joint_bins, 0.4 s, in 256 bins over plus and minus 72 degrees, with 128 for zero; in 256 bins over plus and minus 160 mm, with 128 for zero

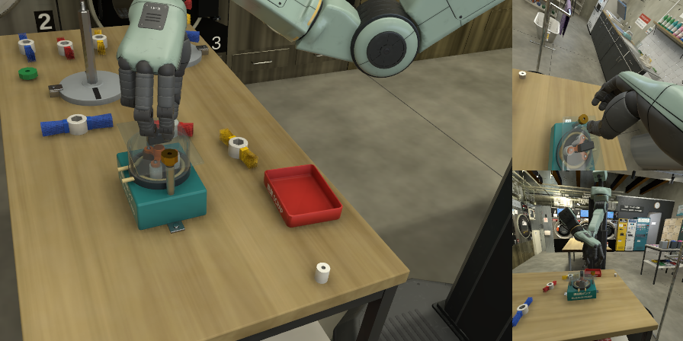R joints 25 42 77 42 -108 -67, 689 -140 190, 2 4 -100, 52 85 4, 36, tips 20 28 149, 31 83 150, 8 83 150, -13 48 80. Torso joints 650. Camera 837 472 567, -35 -72 -59, -92 39 8

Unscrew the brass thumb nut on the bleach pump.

124 110 157 107 147 174 80 128 128 128 128 128 128 128 128 128 128 128 128 128
